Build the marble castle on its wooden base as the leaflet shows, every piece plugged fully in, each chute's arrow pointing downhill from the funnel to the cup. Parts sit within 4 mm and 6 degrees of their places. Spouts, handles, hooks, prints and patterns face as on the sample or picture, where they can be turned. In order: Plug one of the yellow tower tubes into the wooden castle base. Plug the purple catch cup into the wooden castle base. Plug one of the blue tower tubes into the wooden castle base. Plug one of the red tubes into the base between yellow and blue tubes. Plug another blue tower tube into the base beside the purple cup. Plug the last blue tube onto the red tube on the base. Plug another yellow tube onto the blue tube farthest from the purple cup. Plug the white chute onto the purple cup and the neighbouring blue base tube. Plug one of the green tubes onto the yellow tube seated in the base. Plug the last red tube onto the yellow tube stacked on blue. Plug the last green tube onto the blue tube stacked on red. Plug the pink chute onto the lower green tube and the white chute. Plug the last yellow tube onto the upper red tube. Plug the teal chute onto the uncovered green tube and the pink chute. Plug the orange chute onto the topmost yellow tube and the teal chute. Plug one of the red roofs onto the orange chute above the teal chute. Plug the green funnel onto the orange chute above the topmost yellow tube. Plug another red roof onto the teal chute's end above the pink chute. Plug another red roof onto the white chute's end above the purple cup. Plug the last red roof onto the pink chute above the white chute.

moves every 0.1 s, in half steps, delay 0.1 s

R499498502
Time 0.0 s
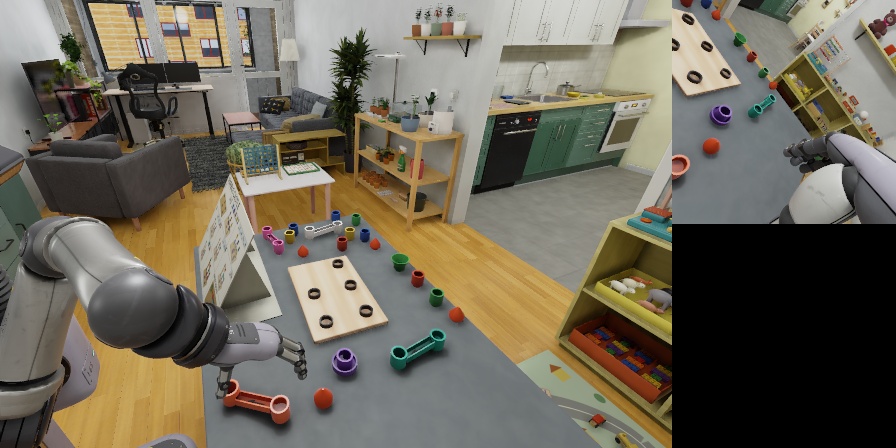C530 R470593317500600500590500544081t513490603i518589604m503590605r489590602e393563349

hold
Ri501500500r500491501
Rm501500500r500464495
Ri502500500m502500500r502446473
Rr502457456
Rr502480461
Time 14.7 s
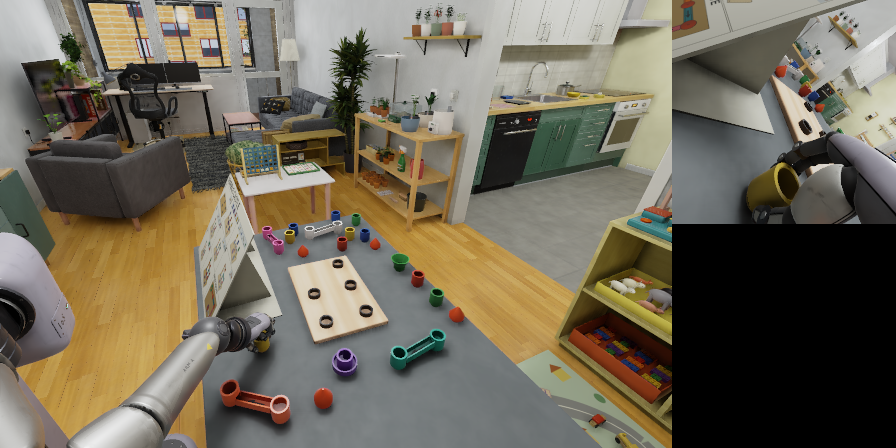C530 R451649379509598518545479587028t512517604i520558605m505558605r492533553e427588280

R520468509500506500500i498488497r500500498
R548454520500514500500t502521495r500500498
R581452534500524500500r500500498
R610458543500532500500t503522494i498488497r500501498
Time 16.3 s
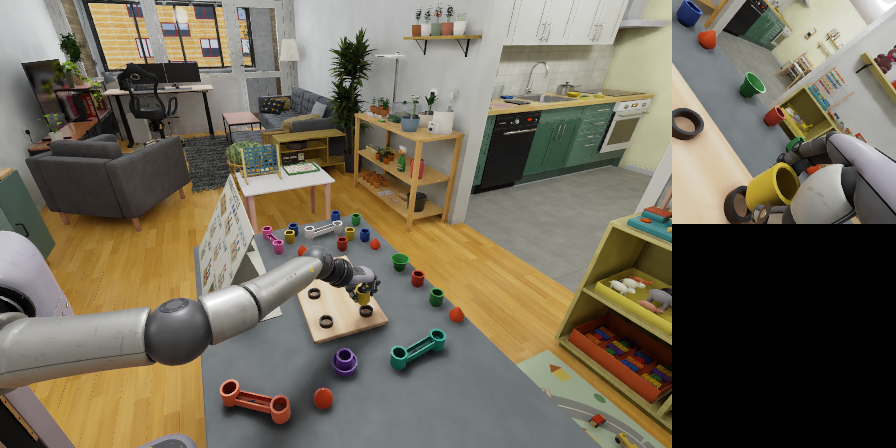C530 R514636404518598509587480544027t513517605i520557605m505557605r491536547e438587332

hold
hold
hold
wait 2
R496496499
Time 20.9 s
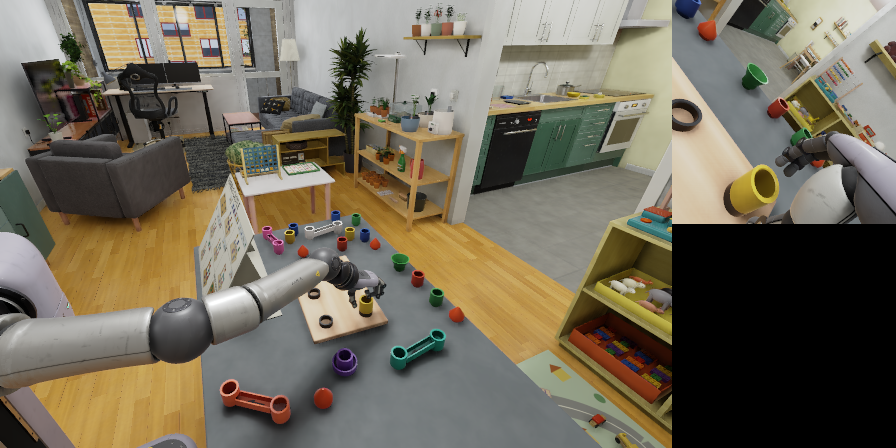C530 R513637400511599508588487545052t512507604i520572606m505571605r492534553e438588331

R445488376490480511500e491482358
R443506373490480511500r500500501
R443516375490480511500t500501500
R450524392490482509500
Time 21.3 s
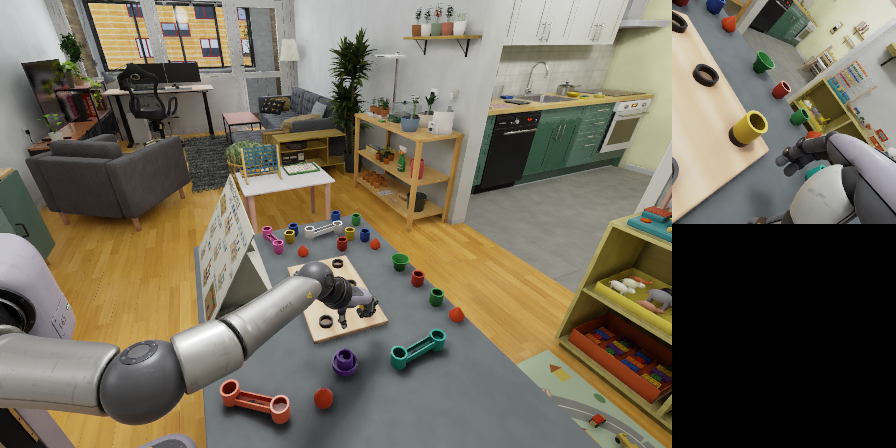C530 R506635380505600504583494555053t512506604i520572606m505571605r492534555e439584309

R459528415493484508500
R475522447
R487512475
R494504492497498501500
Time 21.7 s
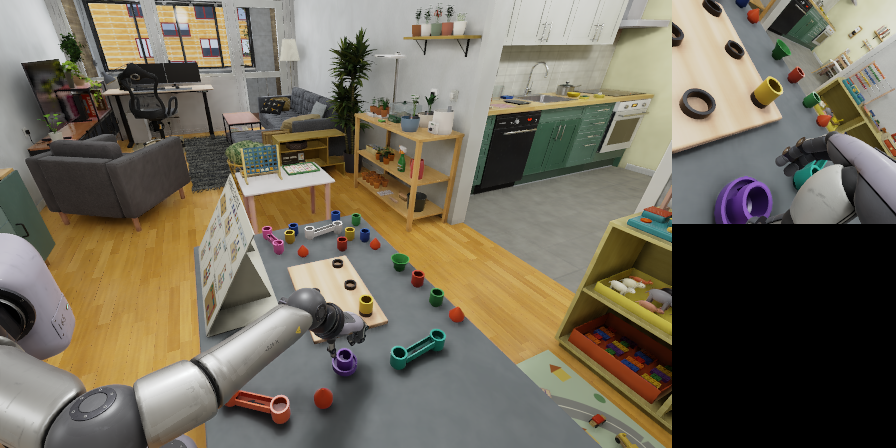C530 R500639366501600501579499562052t512507604i520572606m505571605r492534555e435584294

hold
hold
hold
R499508502t500505500i500496500m500495500
R499520502
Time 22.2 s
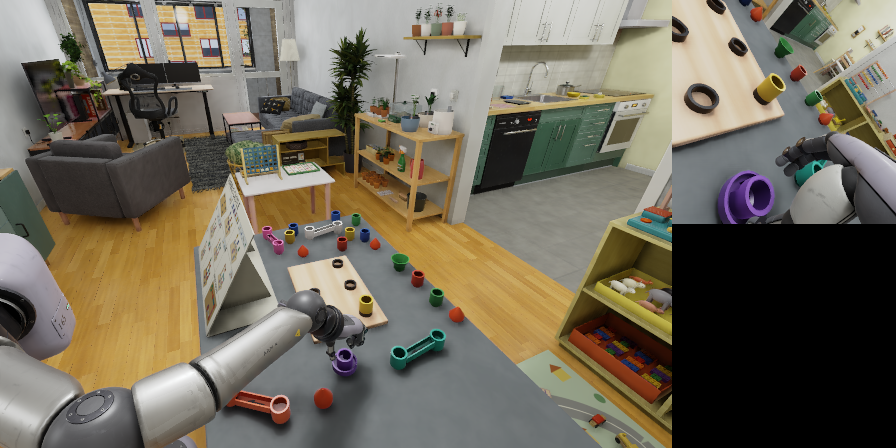C530 R500639365500600500578500562052t512507604i520572606m505571605r492534555e434584294

R499530502t500505500m500495500
R499534502t500504500i500495500m500495500
R499530502t500504500i500495500m500495500
R499524502t500504500i500495500m500495500
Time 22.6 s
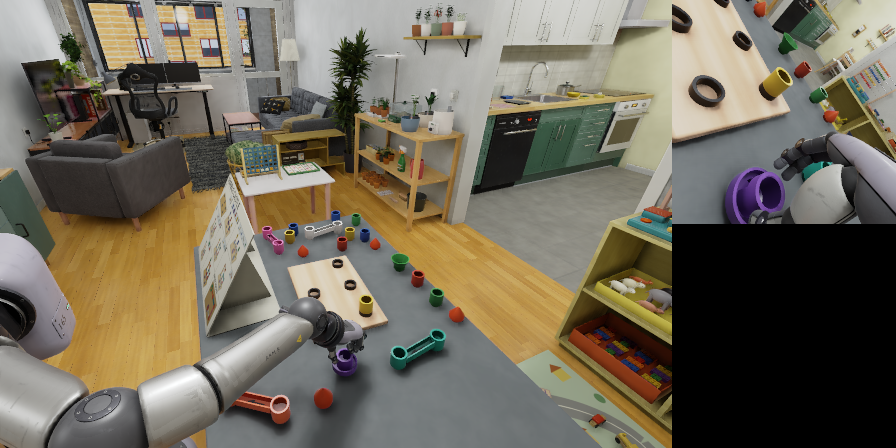C530 R500644366500600500578500562040t512513604i520566606m505565605r492534555e435586294

R497514501500500500500t500504500i500494500m500495500
R498506499t500504500i500494500m500495500
Rt500504500i500494500m500495500
Rt501500500i500498500m500499500
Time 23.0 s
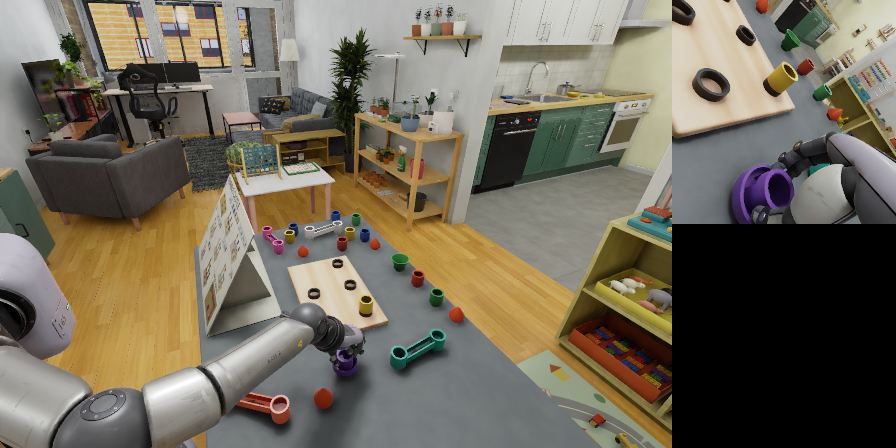C530 R500647366500600500578500562031t512516605i520560606m505559605r492534555e435587295

Rt501510498i499495498m500496498r500500499
Rt502520495i499491497m500492497r500500497
R496486505t502527492i499488496m500489496
R494464511500498500500e499494497
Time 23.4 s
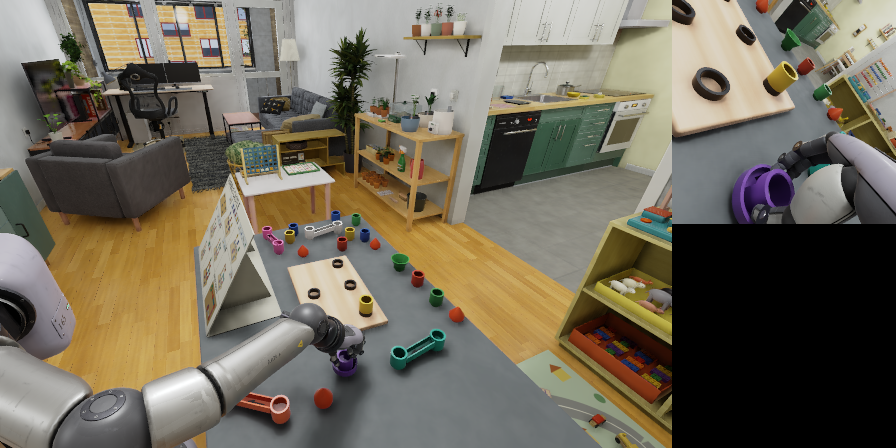C530 R500647366500600500578500562028t513518604i520558605m505558605r492534554e435587295

R487446532500490500500i498487496m500488495r500500498e502488507
R477440562500480500500r500500498e509488524
R466448594500470500500i498488497r500500498
R460460613500464500500
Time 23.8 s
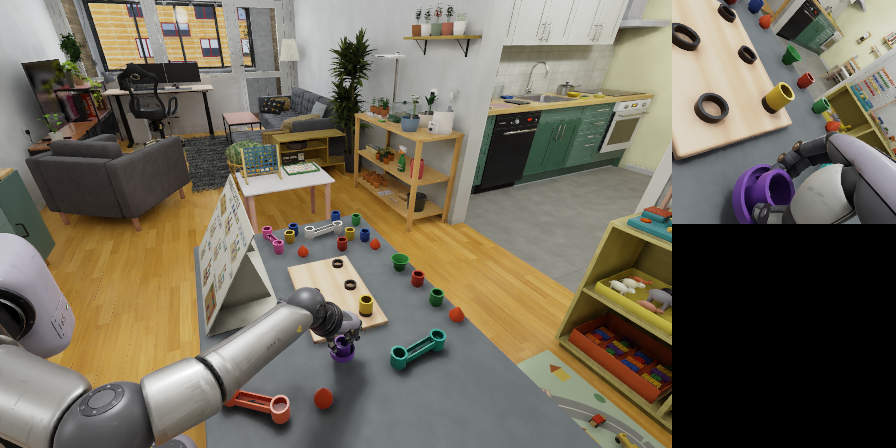C530 R498639371500600500574500567027t513518604i520557605m506558605r492534551e435585296

R457470621500462500500m499488496r500500498
R457478623500460500500e518500578
R456482624500460500500e514504583
R454486624500460500500r500501498e511506588
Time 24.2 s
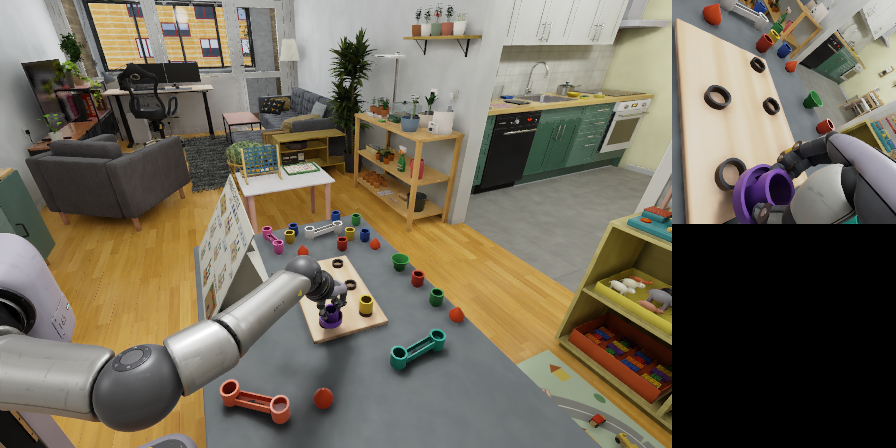C530 R491635390500600500558500581027t513519604i520557605m505558605r492534549e438583307

R454486624502460501500e507506593
R455488622503460499500e503508598
R460492613503464499500e498516594
R464504594501470498500t501525492r500501499
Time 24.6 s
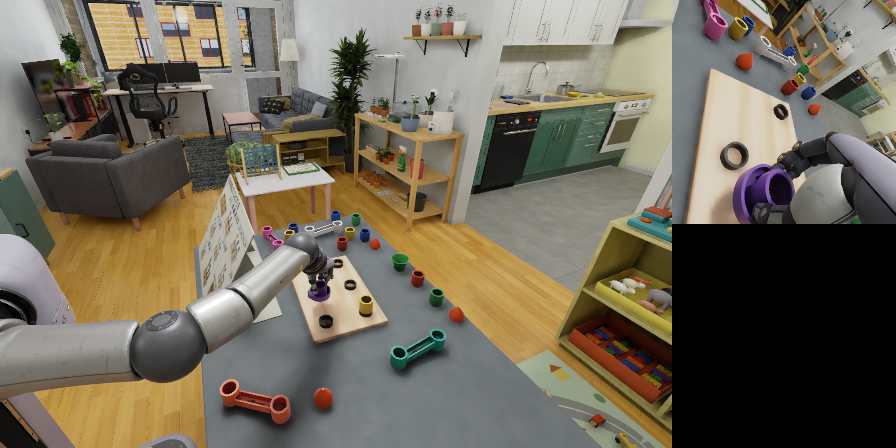C530 R484633410500600500538500592027t513519604i520557605m505558605r492535547e439585322

R473510567500480500500
R483508537500488500500
hold
hold
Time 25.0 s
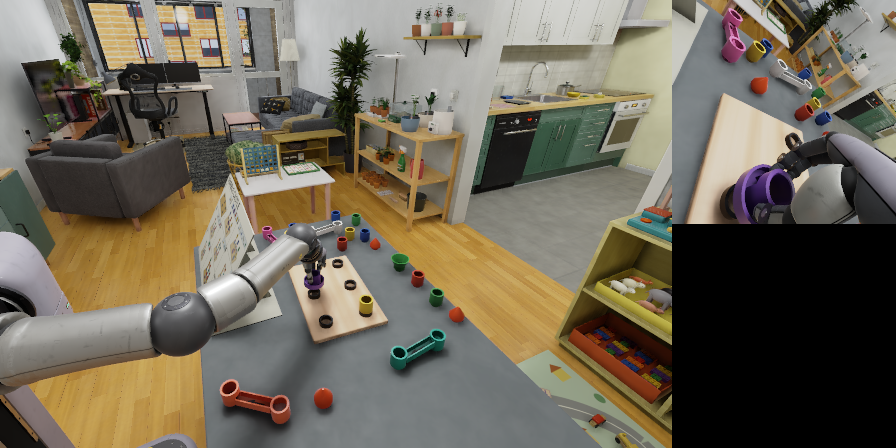C530 R479634421500600500527500596027t512519604i520557605m505558605r492536547e438587334

hold
hold
R497512501501500498500
R497524501501500496500
R498532499
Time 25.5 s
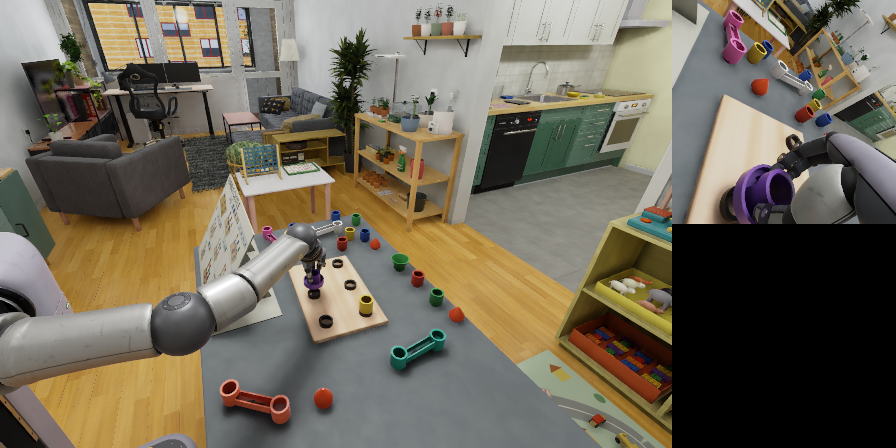C530 R479634421500600500527500596027t512519604i520557605m505558605r492536547e438587334

R498532499
R498528499
R497524501
R497522501
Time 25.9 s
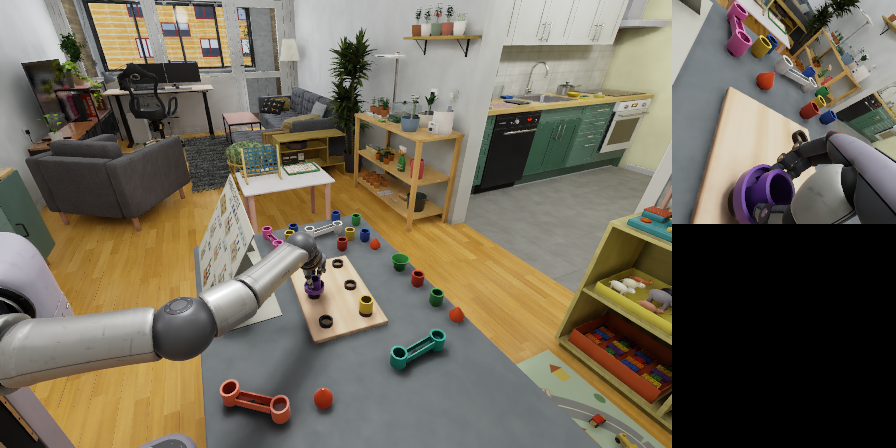C530 R480640421501600501527499596027t512519604i520557605m505558605r492536547e438589334

R497522501
R498526499
R500528500
R500526500
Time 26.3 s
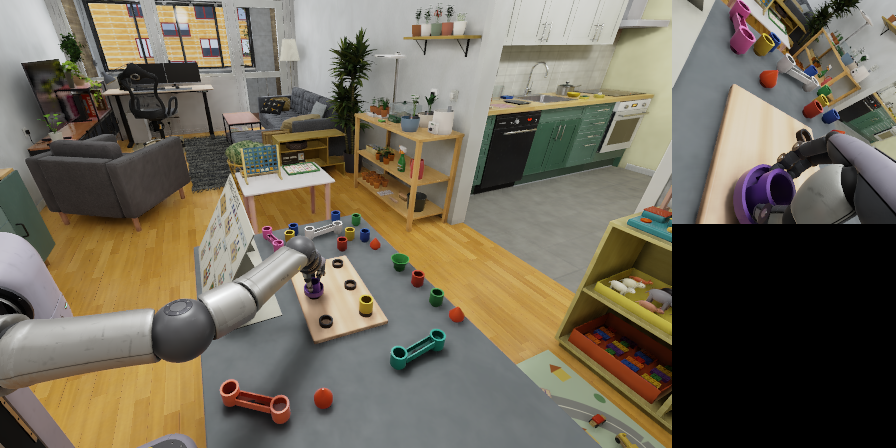C530 R479642421502600501527498596026t512519604i520557605m505558605r492536547e438591334

hold
hold
R500510500t501519495i499491498m500490497
R500502500t500507499i499497499m500497499
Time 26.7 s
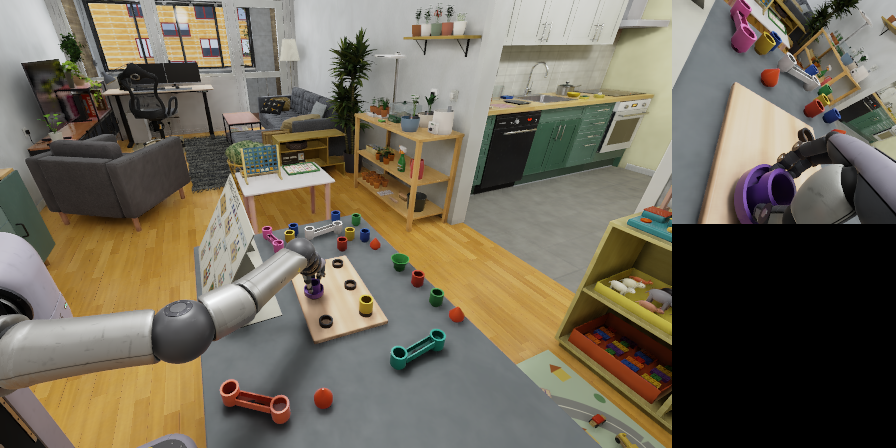C530 R479643421502600502527498596026t512519604i520557605m505558605r492536547e438591334

R500500500t500499500i500501500m500501500
R500498500t500498500i500502500m500502500
R500494500t500497500i500503500m500503500
R500486500t500496500i500504500m500504500
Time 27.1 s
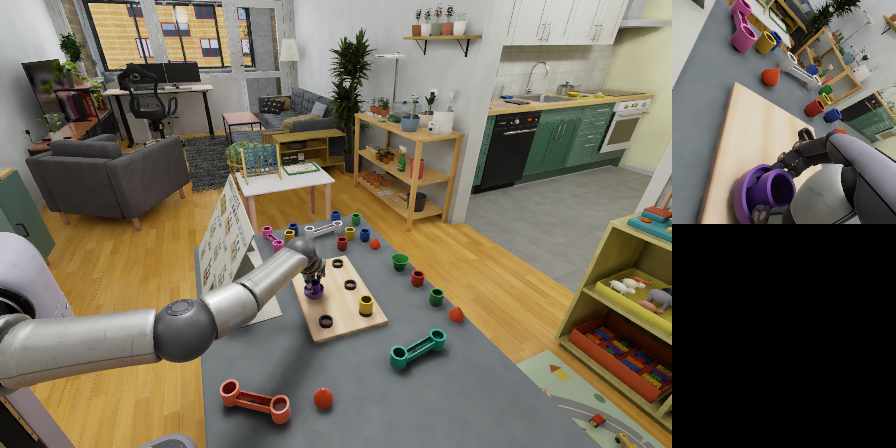C530 R479643421501600501527499596030t513517604i521559605m505560605r492536547e438591334

R504464501501502498500t500489500i500513500m500511500r500499504e501488498
R508436501501504498500t500491500i500511500e500480500
R518406502503506499500t500494500r500499504
R528382503504508499500t500499500r500499505
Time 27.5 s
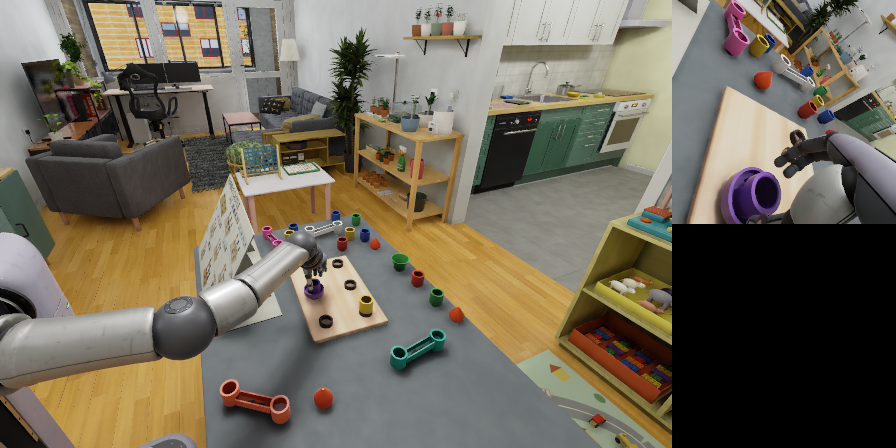C530 R480637421502600501528499596050t512507604i521570605m505570605r492535550e438589334

R535370503504510499500
R536366506505512497500r500499504
R534364505505512497500
R527366507505510497500r500500501
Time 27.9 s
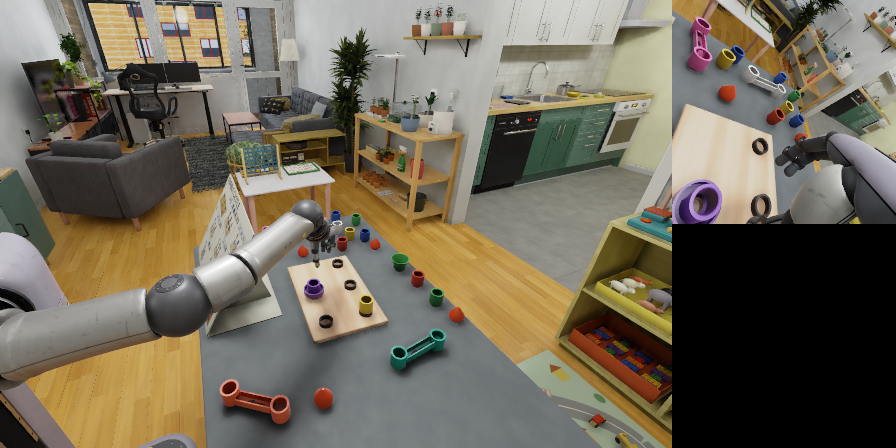C530 R487616422502600504533496594052t512507604i520571605m505571605r492534555e437581337

R497372514503504499500
R463382523497500501500e475448536
R428396533495494503500
R409408537493492502500
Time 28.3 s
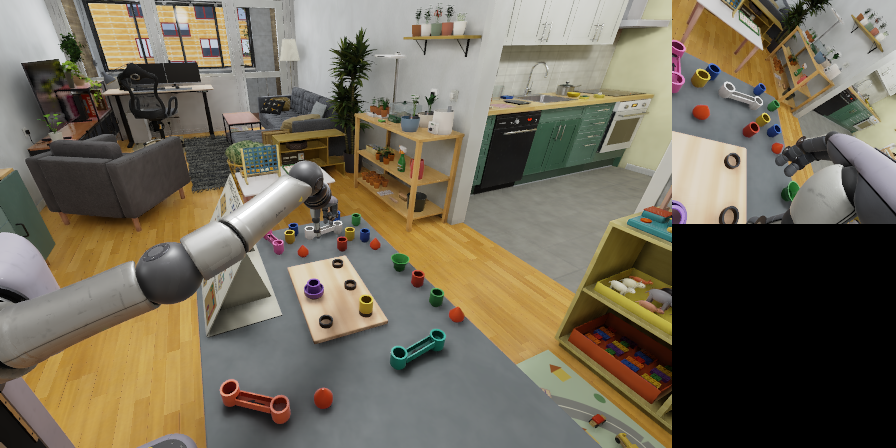C530 R486596424502600504536495593052t512507604i520571605m505571605r492534555e433571343

R410424535493490502500
R423440527494492500500
R450462517496494501500
R472480509
